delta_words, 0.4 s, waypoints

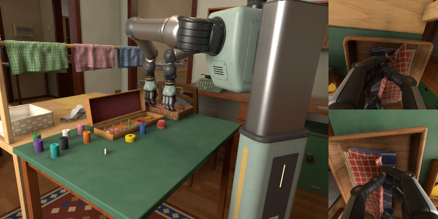R 56 344 1265, 8 99 12, -56 15 -82, 0, tips 0 -4 143, 23 3 145, 0 12 147, -23 3 144. L -62 334 1352, 10 99 14, 56 -17 81, 0, tips 0 5 143, 23 -3 144, 0 -11 147, -23 -3 144. Base. Camera 389, 1 27 96, 100 -4 0

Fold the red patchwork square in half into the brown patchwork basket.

R left 3 down 7 near 4 tipnear 2 tipleft 2 open 1t500505498i500500500m500492497r500500500 L left 3 down 7 near 4 tipnear 2 tipleft 1t500492496m500510497r500501499 B500500500
